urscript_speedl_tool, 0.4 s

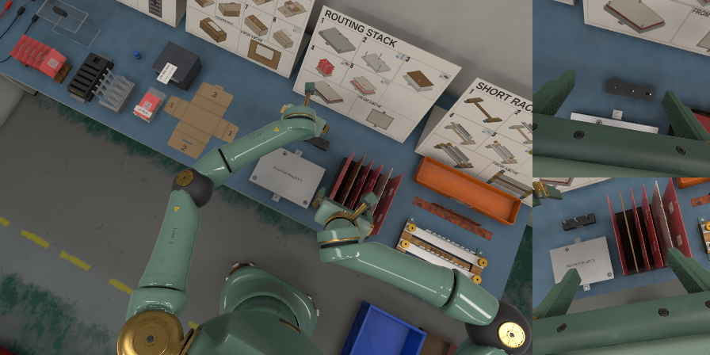R 193 815 103, 26 84 48, 88 -1 -47, 110. L 124 934 373, 21 88 43, 89 1 -45, 110. Base. Camera 1101, 0 98 20, 100 0 0

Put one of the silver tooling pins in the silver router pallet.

speedl(in_tool([-0.047, -0.001, 0.072, 0.00, 0.00, 0.00]), a=5) # right
rq_move(0) # right
speedl(in_tool([-0.040, 0.001, 0.075, 0.00, 0.00, 0.00]), a=5) # left
rq_move(0) # left
set_base([0.000, 0.000, 0.000])
